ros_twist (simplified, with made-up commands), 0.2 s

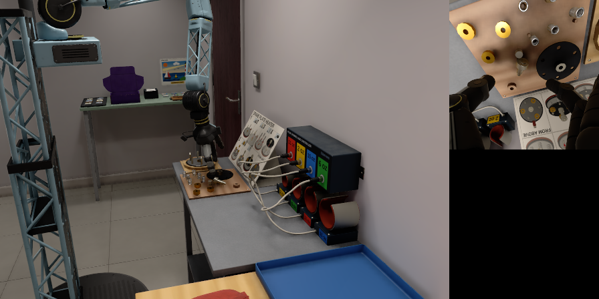R 575 -73 101, 23 1 -97, 40 91 11, 88, tips 0 -63 176, 30 121 160, 0 49 178, -30 125 157. Camera 98 -1534 668, 32 89 -32, 94 -35 -2

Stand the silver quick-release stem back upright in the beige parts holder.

twist: {linear: {x: -0.021, y: 0.010, z: -0.022}, angular: {x: -0.06, y: -0.13, z: -0.12}}
gripper: {position: 0.069}
thumb: {thumb_x: 0.000, thumb_y: 0.027, thumb_z: -0.001}
index: {index_x: 0.000, index_y: 0.000, index_z: 0.000}
middle: {middle_x: 0.000, middle_y: -0.033, middle_z: 0.000}
ring: {ring_x: 0.000, ring_y: 0.000, ring_z: 0.000}
